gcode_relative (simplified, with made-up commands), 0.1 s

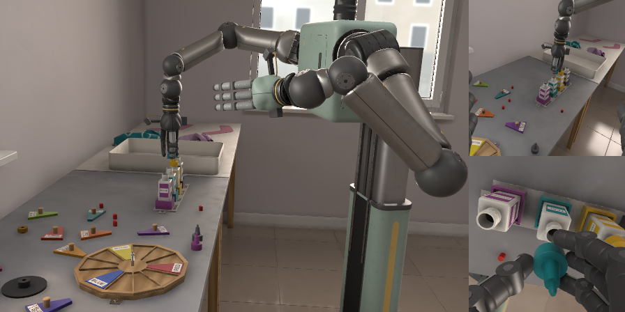R 516 -372 185, -1 1 -100, 7 -100 -1, 27, tips 0 -20 145, 23 14 146, 0 24 148, -23 14 146. L 378 224 462, 33 -93 -16, -94 -34 4, 126, tips 0 76 145, 23 -74 147, 0 -74 147, -23 -74 147. Base. Camera 630 1355 585, -19 -95 -23, -98 19 4

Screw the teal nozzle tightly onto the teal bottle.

T1 G91 G1 X0.7 Y-2.9 Z-5.8 A-0.1 B0.0 C0.9 S12.4
T1 M100 (index) 0.0 0.9 0.2
